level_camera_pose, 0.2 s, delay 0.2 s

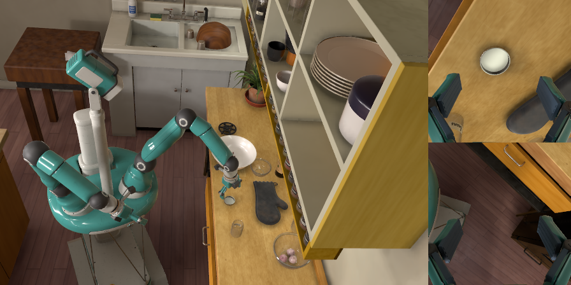R -184 1406 980, 59 77 25, 67 -29 -69, 96. L 231 1508 1233, 12 99 11, 75 -16 65, 96. Camera 1585, 7 69 72, 100 -10 0
R454852495559577525567471431096 L558877558512599511575484565096

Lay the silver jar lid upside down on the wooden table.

L555868559543588520588454513096
